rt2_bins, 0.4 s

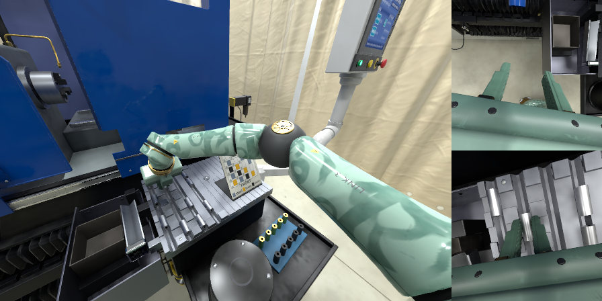R 703 8 179, 46 10 -88, 22 -98 0, 17. L 410 338 378, 50 0 -87, 0 -100 0, 50. Base. Head -23 29. Camera 233 -35 543, 81 -34 -48, -39 -92 0

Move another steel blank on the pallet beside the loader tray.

0 131 129 144 128 128 128 255 128 128 128 128 128 128 139 128 128 128 128 128
